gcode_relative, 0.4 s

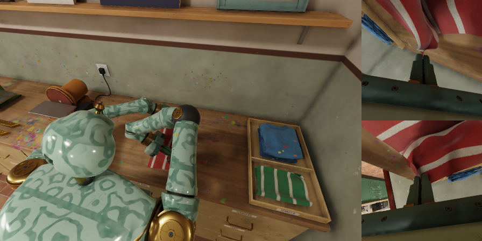R 425 -113 82, 5 -80 -60, 100 1 7, 2. L 658 -67 94, 35 -76 -55, 64 62 -45, 2. Base. Camera -9 -299 738, 70 23 -68, 30 -95 -1

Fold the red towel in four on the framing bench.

T1 G91 G1 X-1.5 Y20.2 Z-14.1 A-4.1 B1.2 C-0.9 S0.0
T2 G91 G1 X-1.8 Y20.8 Z-15.7 A-3.8 B1.5 C-0.6 S0.0
